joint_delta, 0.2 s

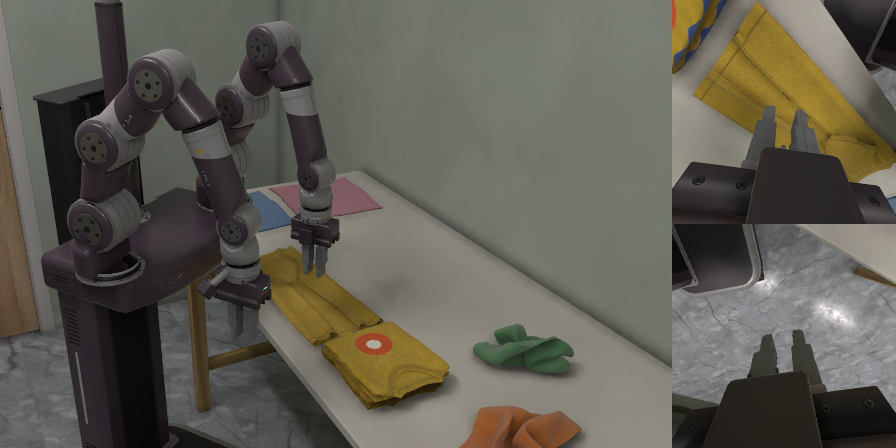R joints -10 11 20 127 0 21 -81, 334 -142 906, 1 0 -100, 100 2 1, 20. L joints -10 24 -3 141 0 18 -79, 328 143 905, 0 0 -100, -100 -1 0, 20. Torso joints 673. Base. Camera 975 -1062 1648, -40 81 -42, 89 46 3

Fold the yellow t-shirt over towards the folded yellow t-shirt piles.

R485507501494500498528503 L504509501491500500483503 B500500500
